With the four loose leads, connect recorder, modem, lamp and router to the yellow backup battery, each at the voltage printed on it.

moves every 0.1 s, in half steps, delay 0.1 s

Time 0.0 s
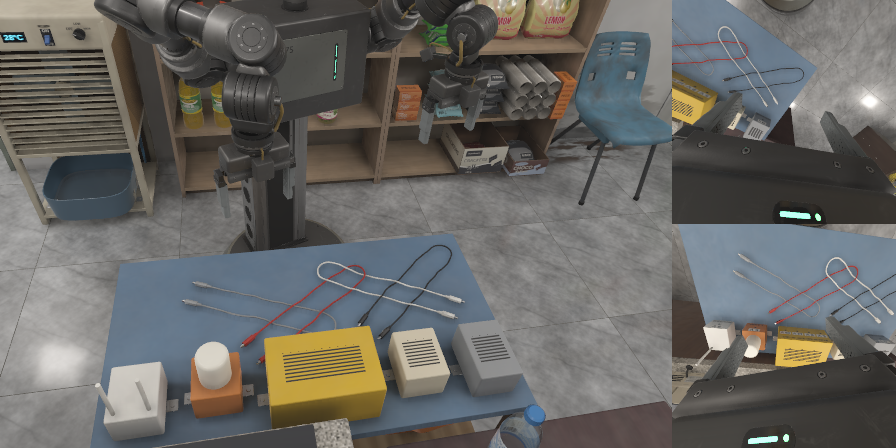C543 R470653421500600500587500549110e420577459 L563641470500600500587500549110e566572535

hold
R500496500 L500496500
R500488500e500488500 L500488500e500488500
R500476500e500476500 L500476500e500476500
R500464500e499464498 L498464501e503464501
R499454503e500456500 L499456503e500456500
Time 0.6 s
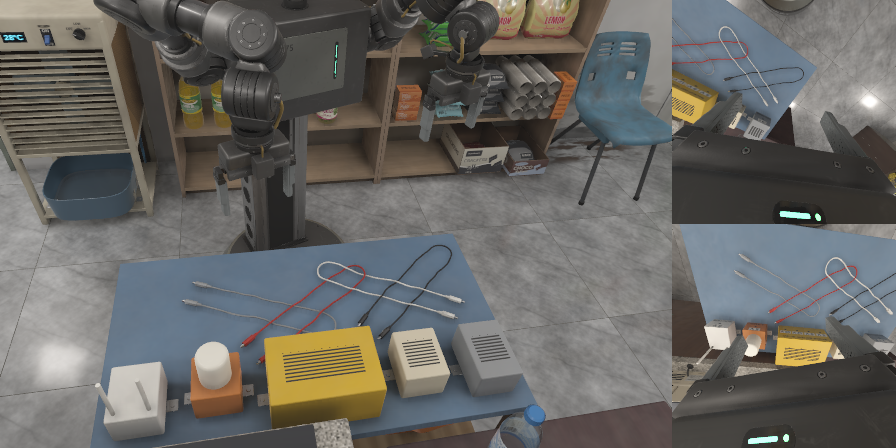C543 R470651421500600500587500549110e420575459 L563639469500600500587500549110e566570535

R501444502e502450503 L501444502e496450500
R500442500e502448503 L500442500e491450501
R500448500e501452502 L500448500e496452500
R500454500e500454500 L500454500e498454501
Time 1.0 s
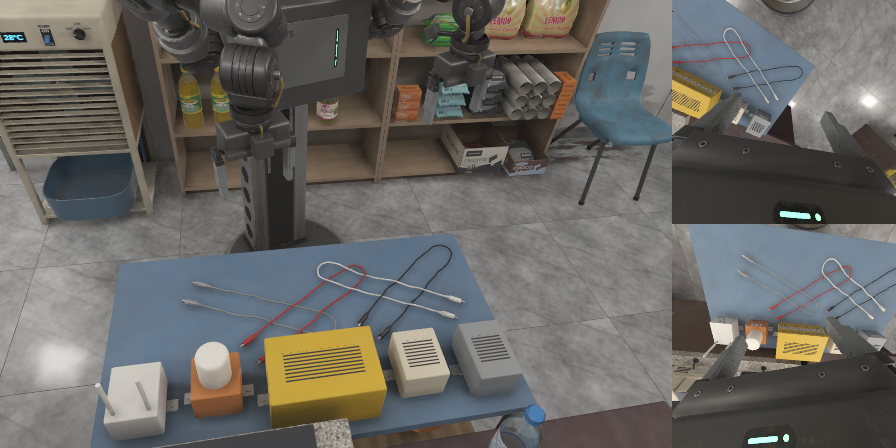C543 R470641421500600500587500550110e420566460 L563629470500600500587500549110e565561535

R500454500e500454500 L500454500e500454500
R500454500e500454500 L500452500e500454500
R501454502e500454500 L500454500e502454499
R499454503e500454500 L500454500e500454500
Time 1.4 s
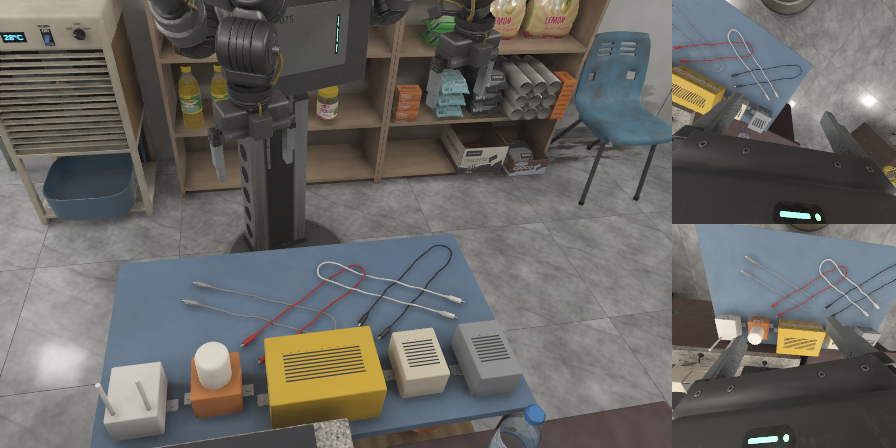C543 R470632421500600500587500549110e420557460 L563620470500600500587500549110e565552535

R500452500e500454500 L500454500e500454500
R500454500e500454500 L500454500e500454500
R500456500e500454500 L500456500e503454501
R500454500e500454500 L501454502e500454500
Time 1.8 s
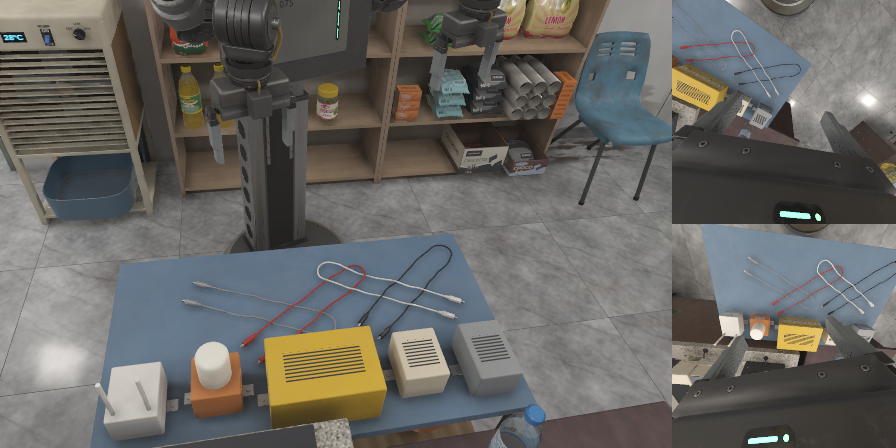C543 R470622421500600500587500549110e420548460 L563611470500600500587500549110e565543535

R500452500e500454500 L501452502e500454500
R501452502e500454500 L500452500e500454500
R499456503e499454498 L500456500e502454499
R500456500e499454498 L500456500e502454499
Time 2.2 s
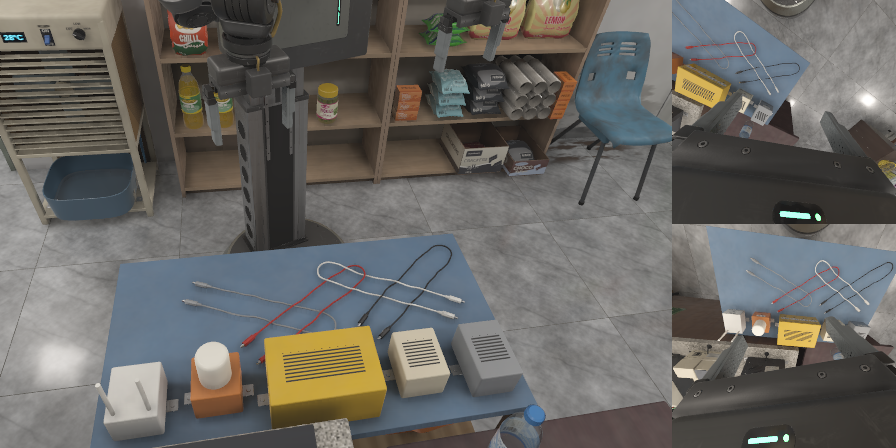C543 R470613421500600500587500549110e420539460 L563602470500600500587500549110e565534535

R500456500e499454498 L500456500e503454501
R500460500e499456498 L500460500e506456501
R500470500e498464497 L501470502e509464499
R500484500e498480497 L499484503e507478500
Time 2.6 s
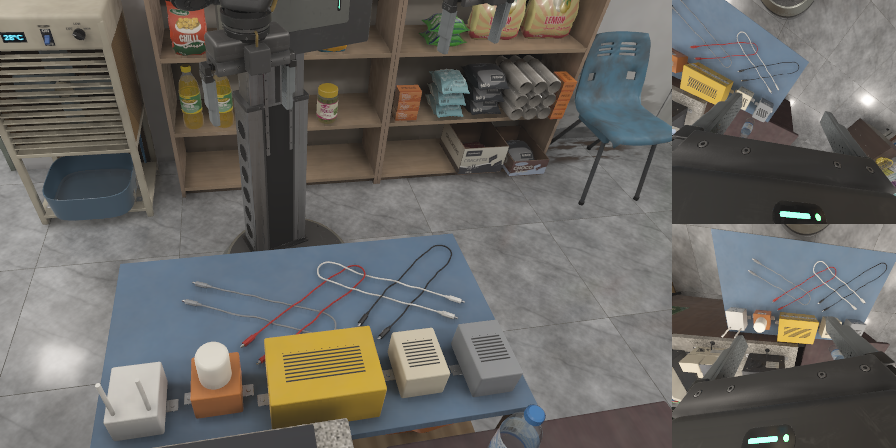C543 R470605421500600500587500549110e420530460 L563593469500600500587500549110e566525535

R500494500 L500494500
hold
hold
hold
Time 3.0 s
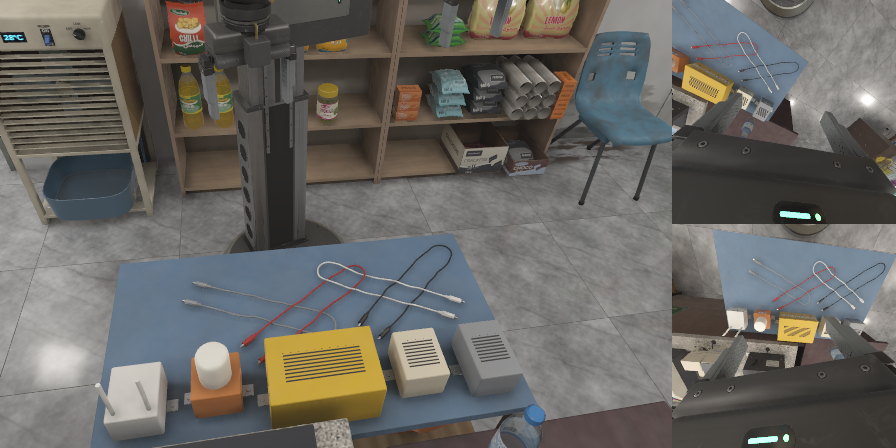C543 R470603421500600500587500549110e420527459 L563591470500600500587500549110e566522535

hold
hold
B502500493
B505500482
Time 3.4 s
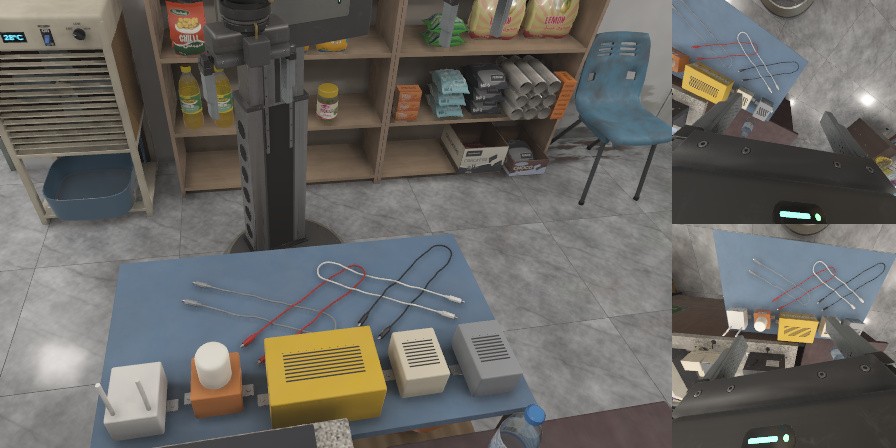C543 R470603421500600500587500549110e420527459 L563591470500600500587500549110e566522535

B509500468
R495502496 L495500496 B513499455
L494500494 B516499443
R492502495 L494500494 B518499436
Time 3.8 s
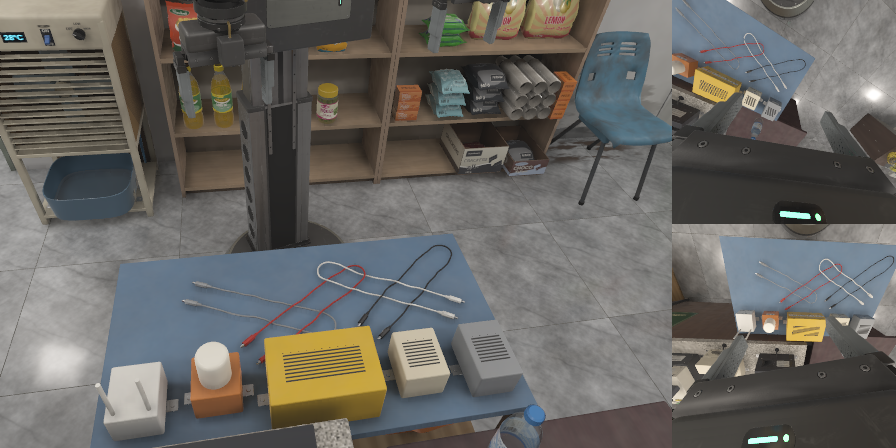C543 R456603419500600500592500540110e407527462 L553591457500600500592500540110e562522518

L496500498 B520499429
B522498424
R499498503 L498500501 B522498422
B522498422
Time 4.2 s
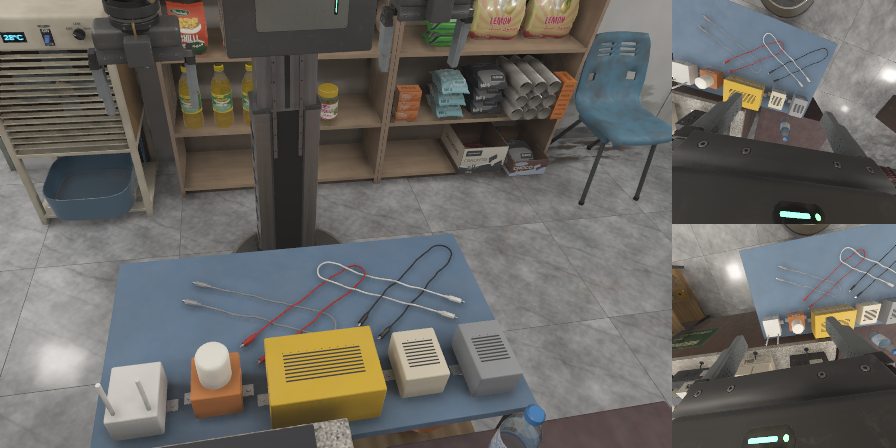C543 R430603417500600500597500523110e392527468 L532591437500600500597500523110e554522499

B521498427
B519499432
B517499439
B515499447
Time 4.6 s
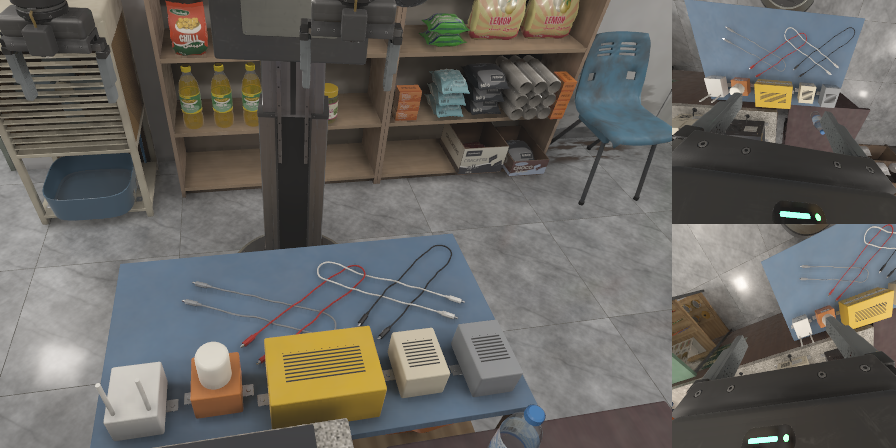C543 R399603422500600500600500501110e373527480 L503591419500600500600500501110e538522475

L505498504 B512499458
R504498500 L504498502 B508499472
B504500485
R507498500 L507498503
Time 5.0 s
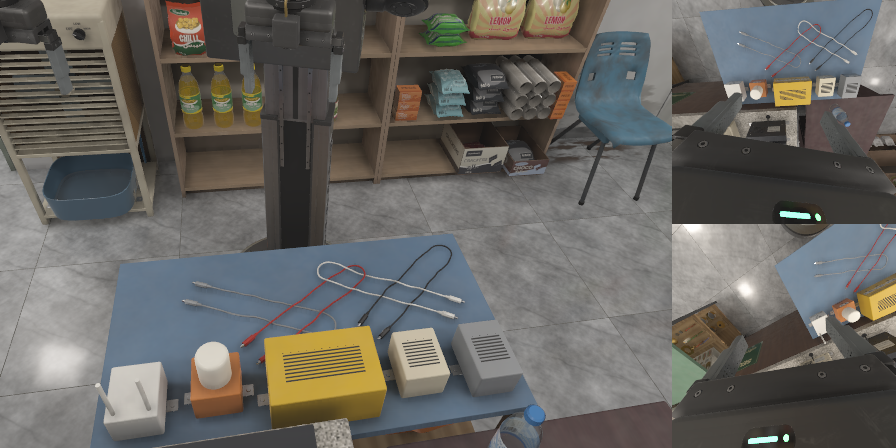C543 R382603428500600500599500488110e364527489 L485591412500600500599500488110e527522463

hold
hold
R500500500
hold
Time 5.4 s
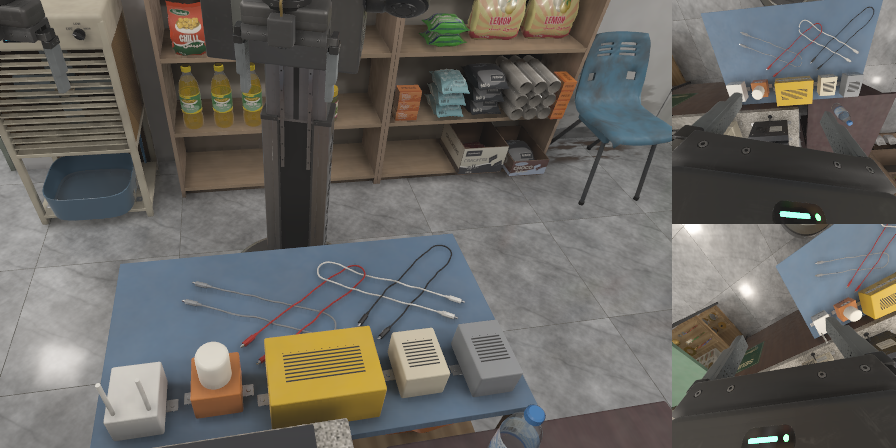C543 R382603429500600500599500488110e364527489 L485591412500600500599500488110e526522462

hold
hold
hold
R503500501
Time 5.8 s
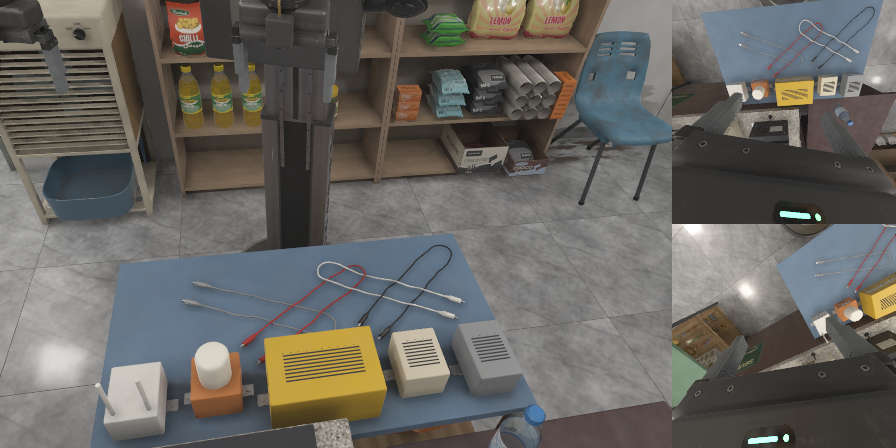C543 R381603428500600500599500488110e364527489 L484591412500600500599500488110e526522462

R507506500
R511516498497498499490
R521532496493494497500
R532548494490492495481
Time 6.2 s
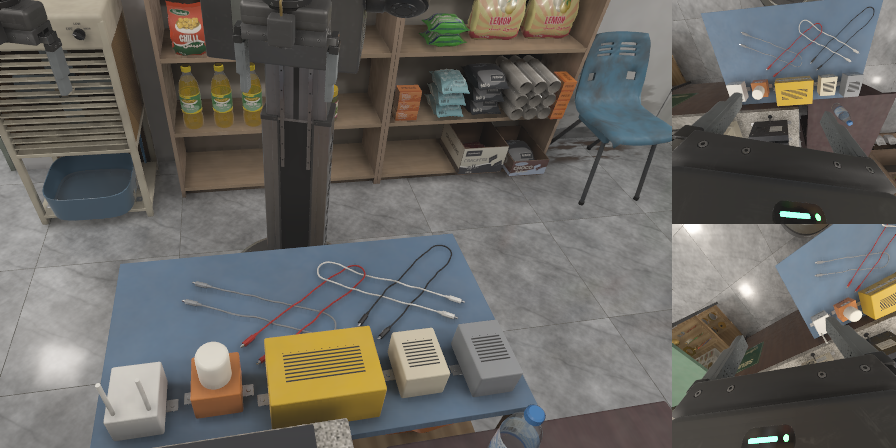C543 R383604428500600499599500488108e363528489 L485591412500600500599500488110e526522462

R545566493485490495500
R554580492482488495488e462556481
R560588491481488496500e467562474
R562590490481488496489e477558472
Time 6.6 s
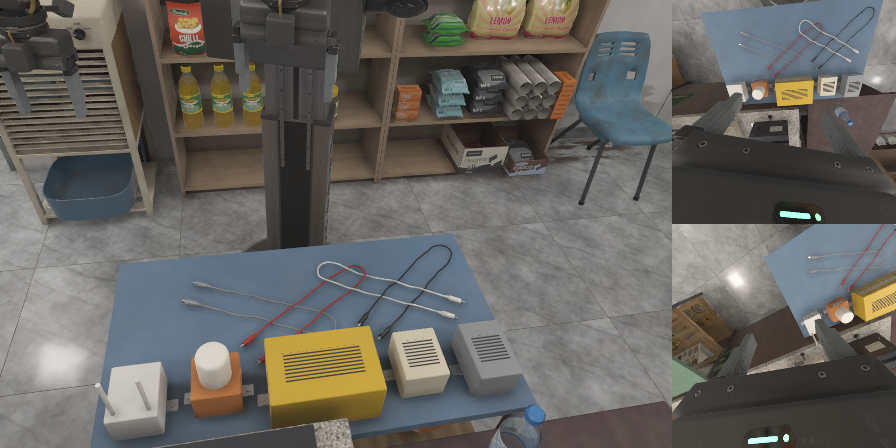C543 R390617427503600491600496495077e357535487 L484591412500600500599500488110e526522462

R564592488480486494500
R565590490480486494488
R565590490481486496500
R565590490481486496488
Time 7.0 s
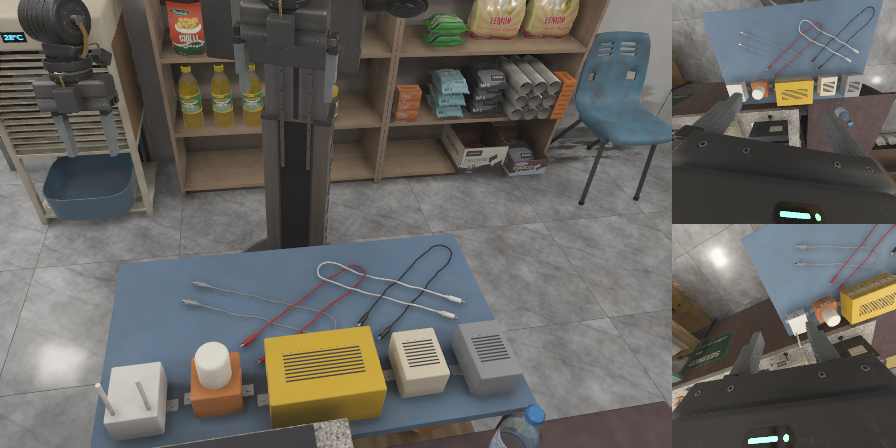C543 R403634425508597478600493504054e355547480 L485591412500600500599500488110e526522462

R563592491479486497500e517558456
R563594491479486497488e523562455
R562592490477488498500e528566454
R562592490477488498500e528580454
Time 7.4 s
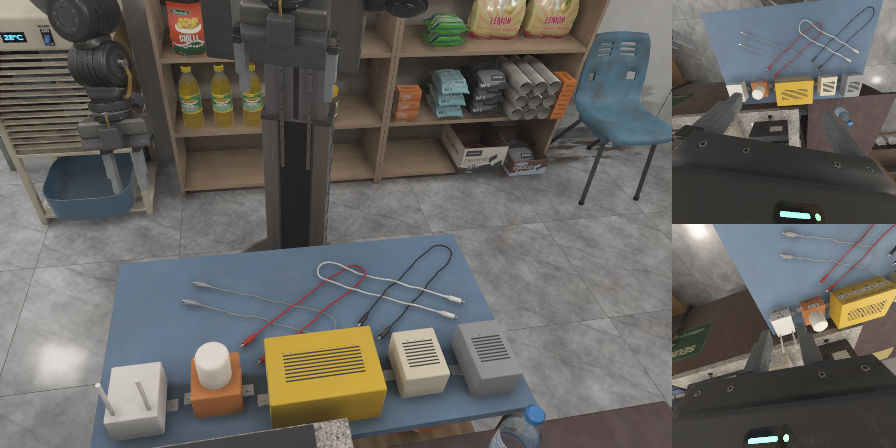C543 R417654423513593465598492515029e360562469 L484591412500600500599500488110e526522462

R562592490478488499500e523604457
R562592490478488499500e523606465
R562592490478488499500
R562590490478488499500
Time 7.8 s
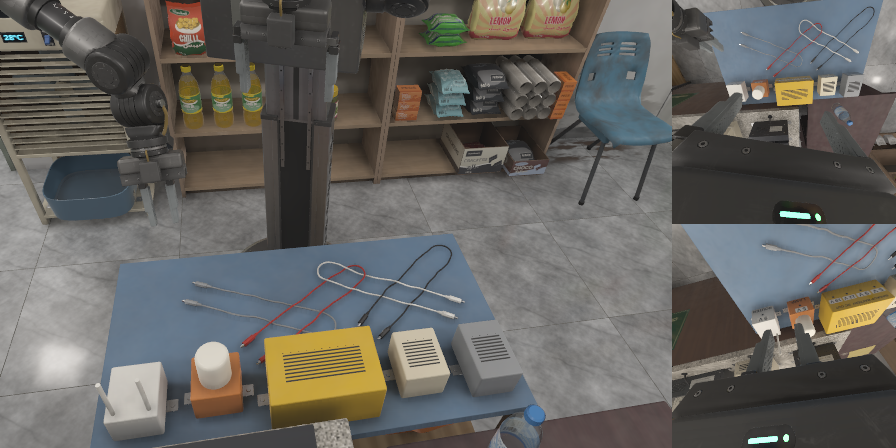C543 R427670421517588455597494523029e364576463 L485591412500600500599500488110e526522462

R560588491479488501500
R554582492479488501500e532590487
R545570493482490502500e530574491
R535556492487494501500
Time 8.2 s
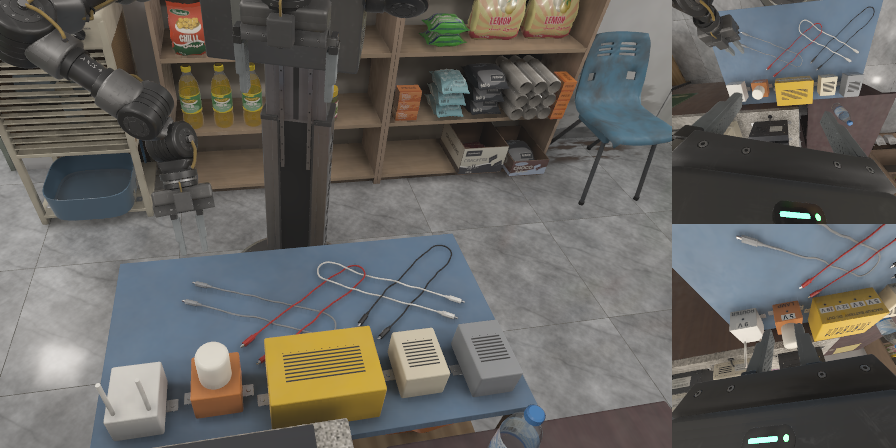C543 R439687419521581445595497531029e371595459 L485591412500600500599500488110e526522462

R525540494491496501500
R517524497493496500500
R509512499
hold
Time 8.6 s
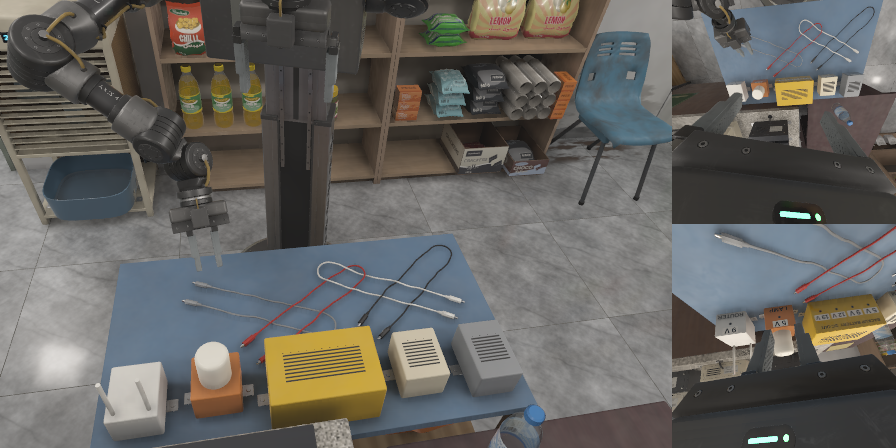C543 R445696418522577440594500534029e375604458 L485591412500600500599500488110e526522462

hold
R500500500
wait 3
L497504502501502502500
L492510503502508503500
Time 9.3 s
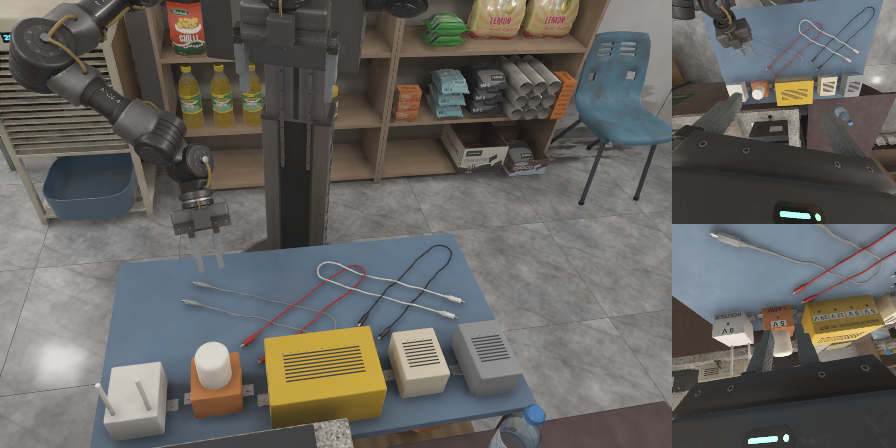C543 R445696418523577440594500535029e375605458 L485591412500600500599500488110e526522462

L487518506505514504500
L483526506506518506500
L475532509508524509500e510524475
L470538512509530514500e515532467
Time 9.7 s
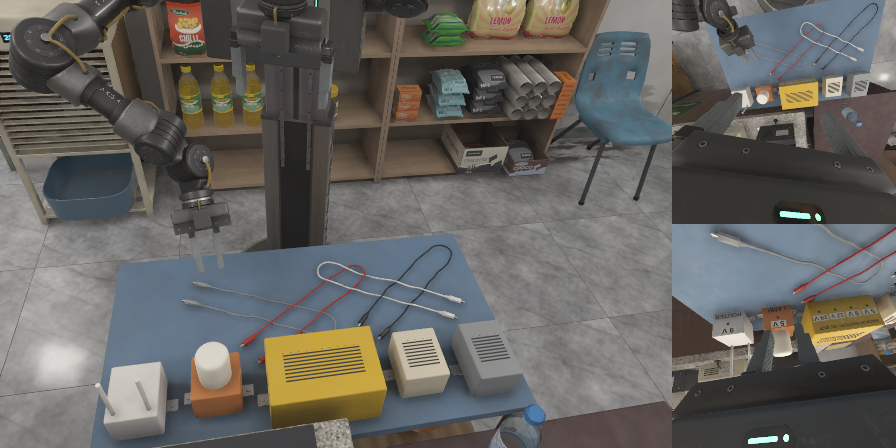C543 R445696418523577440594500535029e375605458 L482594413498600503598503480110e527524460

L463544516510534515500e517540463
L459548521510540520500e519544462
L454548524510544524500e521550458
L449548527511546529500e525558456
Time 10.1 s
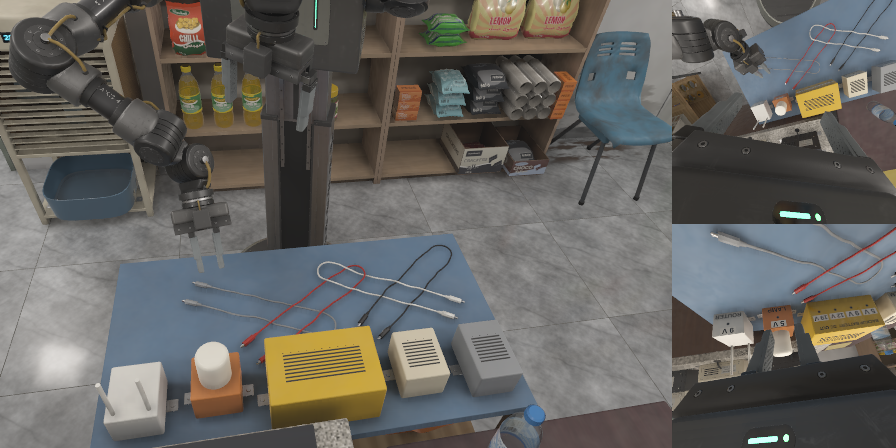C543 R445696418523577440594500535029e375605458 L475603416489599510590514459110e530531454

L445548530510548534500e528566454
L443544533509550537500e529574456
L442538536506550543500e533582455
L442532536503550550500e537586458
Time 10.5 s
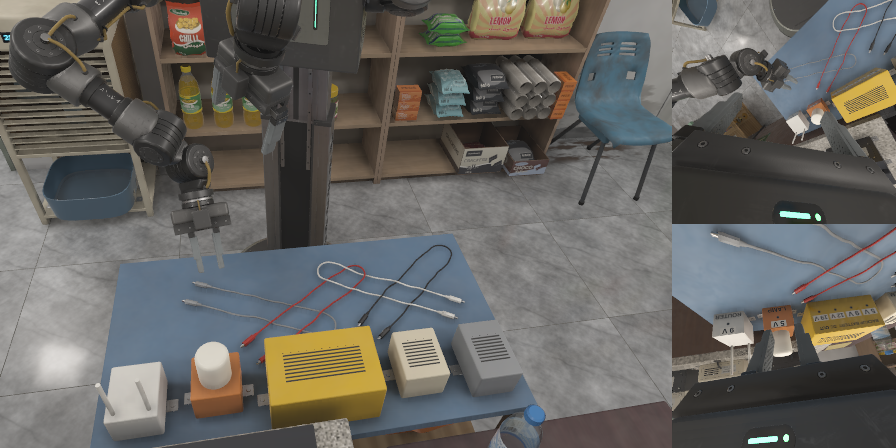C543 R445696418523577440594500535029e375605458 L465612422474594523567535434110e535543445

L443524533499548555500e544594461
L446514531497546559500e544602465
L452504525493540564500e546610471
L458498517489534566500e552614477
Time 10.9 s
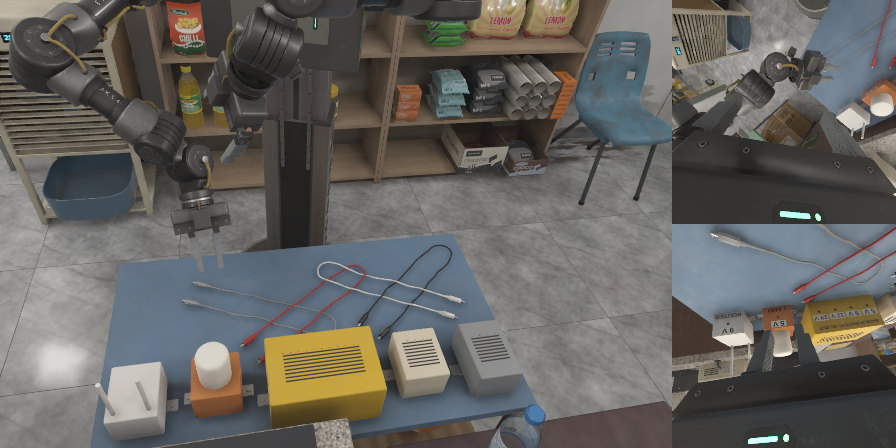C543 R445696418523577440594500535029e375605458 L453617428453581535526551418110e542561438

L468494506487524565500e551622484
L478496499485514563500e555626494
L490504492487504558500e554630499
L499512484490496551500e550630511
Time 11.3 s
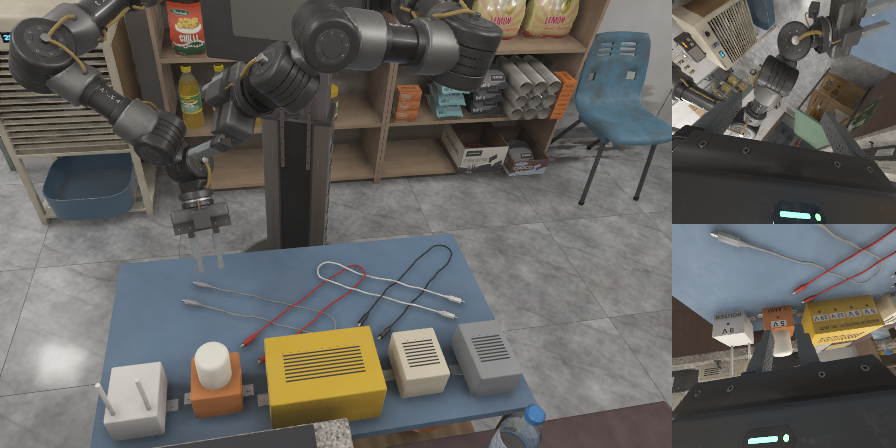C543 R445696418523577440594500535029e375605458 L446616430429558540489546412110e552584434

L508524479495486541500e547630522
L515540479500478533500e546632532
L523550476504472526500e547630544
L532558475507470522500e546626554
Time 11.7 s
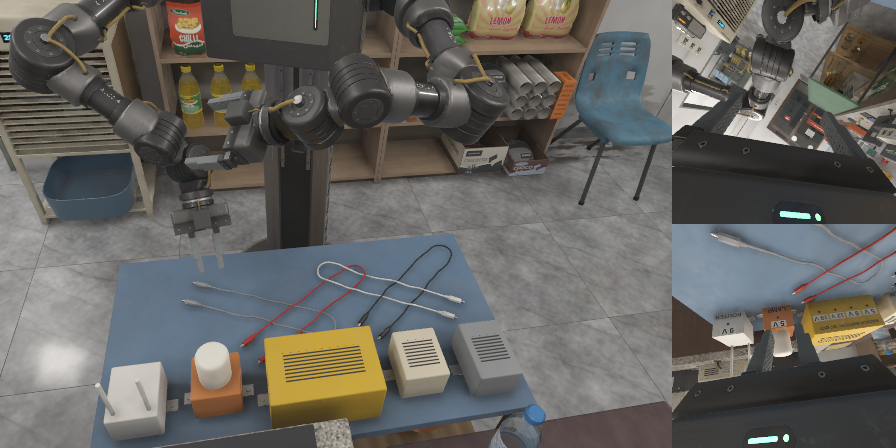C543 R445696418523577440594500535029e375605458 L448621426412537531483537409110e561609438

L541566474508466516500e547620563
L550572474510464512500e548616573
L560576474510460508500e548608581
L571582474510460505500e551598589
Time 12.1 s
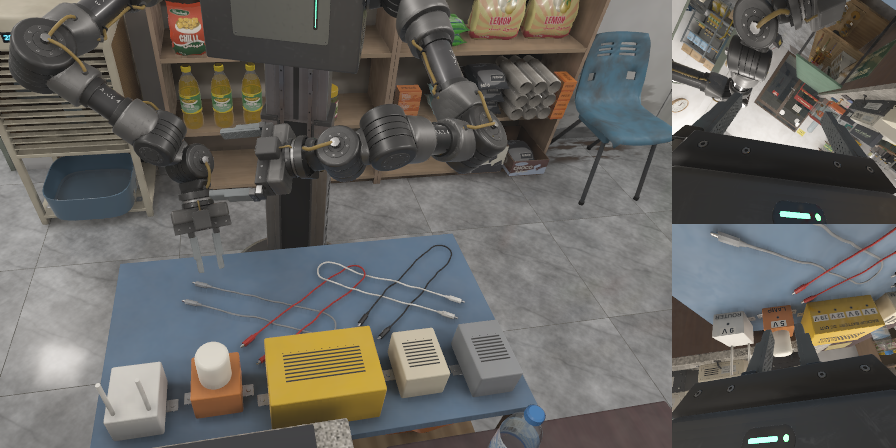C543 R445696418523577440594500535029e375605458 L455633421404524512499540408110e570632450

L578584477508458502500e551586596
L587588481508458497500e551576600
L595590485507458493500e550568606
L602590493508458490500e548558607
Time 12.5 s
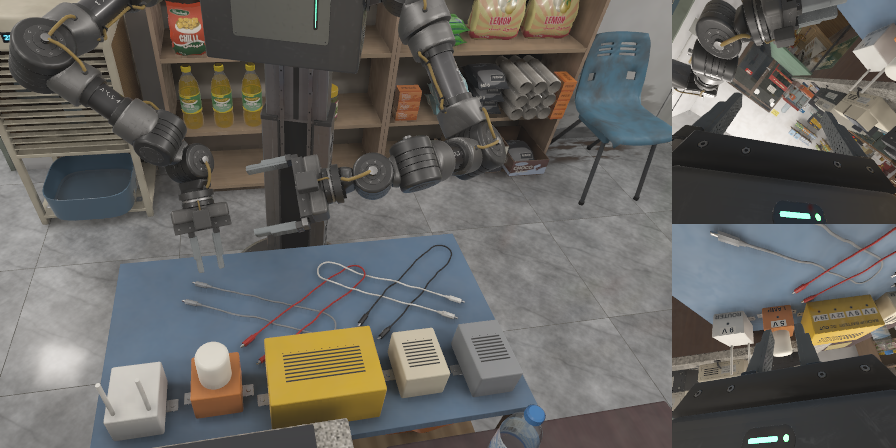C543 R445696418523577440594500535029e375605458 L470650417404523486523546414110e580650468

L608590499509458487500e549546608
L613588507509460485500e547536610
L619584513509462480500e546524608
L620580522508464479500e544514604
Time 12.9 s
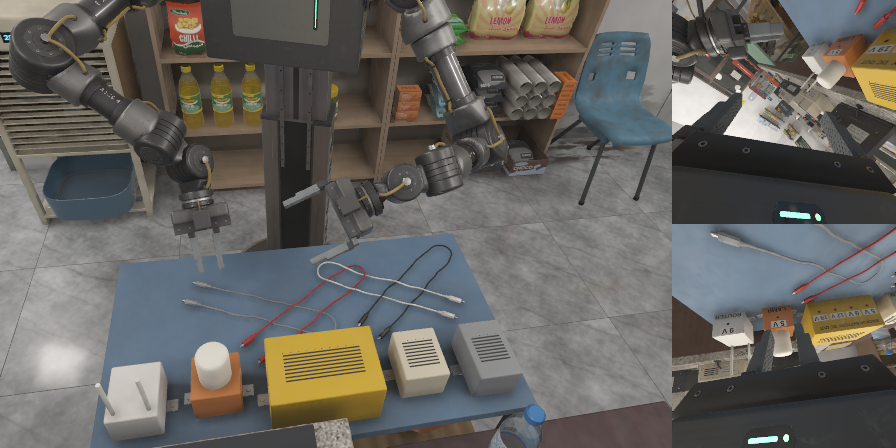C543 R445696418523577440594500535029e375605458 L491667416413532462550547427110e590659489

L621576528508466476500e543506603
L619570532508468476500e540500598
L618562537507470474500e539492592
L613554540507472474500e537486585
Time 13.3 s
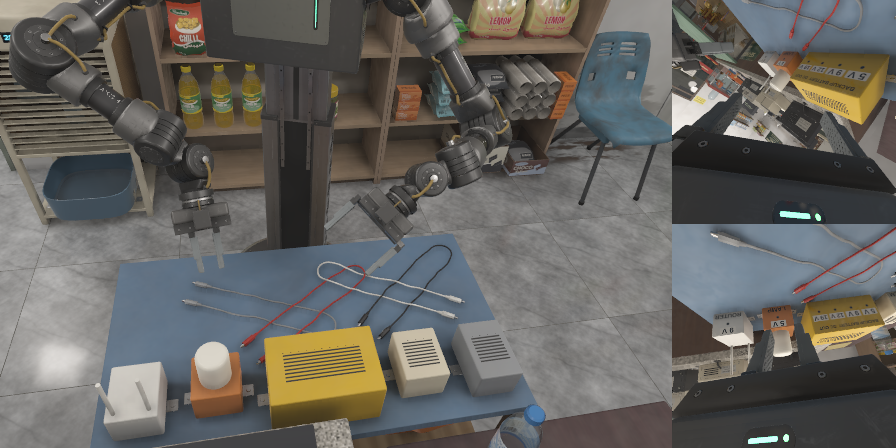C543 R445696418523577440594500535029e375605458 L516682421431547446572542444110e598661510

L610546544507474474500e534480580
L605538543507478474500e531478572
L600532546507480474500e530474566
L591526544506482475500e527472561
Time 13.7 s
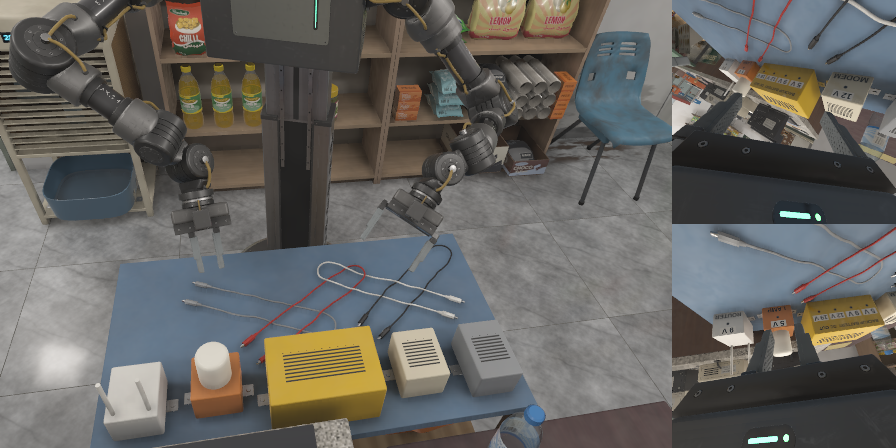C543 R445696418523577440594500535029e375605458 L537692430450560438586530460110e605657526

L585520541506484475500e524472553
L577514539505486478500e521472546
L570510536505488478500e521472541
L562506534504490481500e518474536
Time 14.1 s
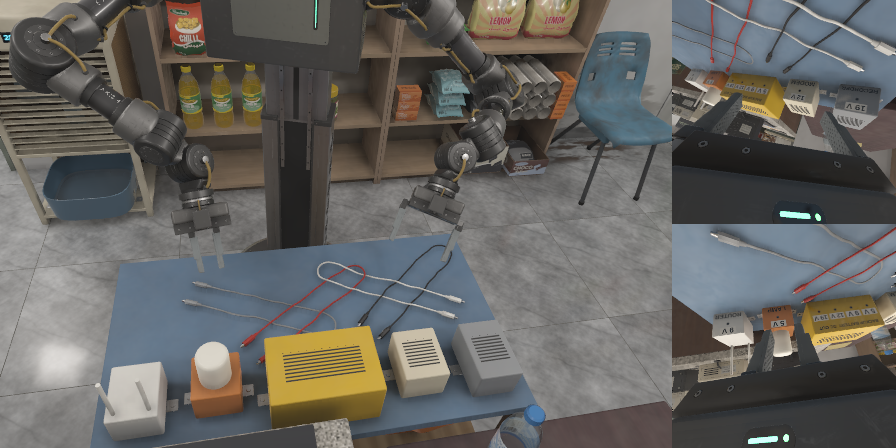C543 R445696418523577440594500535029e375605458 L555696438468570436594517471110e610652537

L554504530504492483500
L548502527503492486500
L540500522503494486500
L532500518503494489500
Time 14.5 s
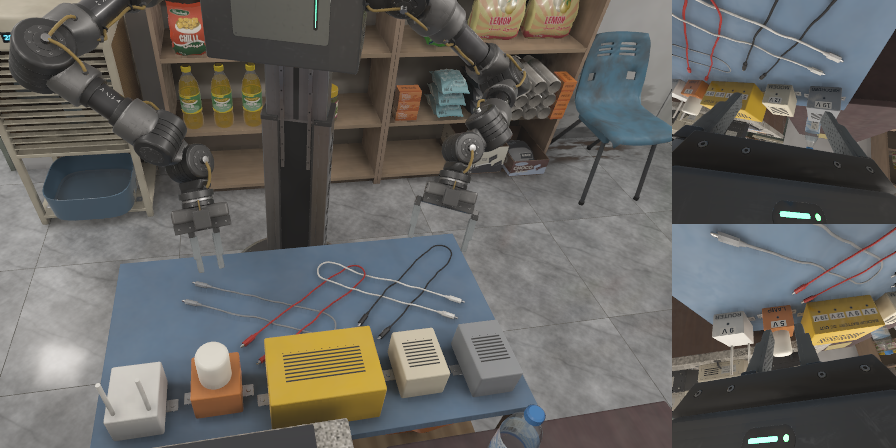C543 R445696418523577440594500535029e375605458 L566697444480574436597506477110e613647544

L523500514502496492500
L516500511501498494500
hold
L504498502
